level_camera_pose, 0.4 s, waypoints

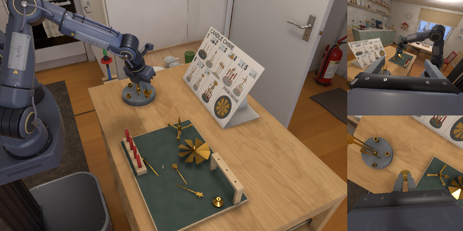R -118 647 907, 18 94 29, 86 -1 -51, 11. L -520 367 1196, 71 9 -70, -69 -13 -71, 110. Base. Camera 827, -1 66 75, 100 1 0
R470662477518594529586499449011 L370592549571509430431487429110 B500500500

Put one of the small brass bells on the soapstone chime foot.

R455655508513594532592500461009 L370592549571510430431487429110
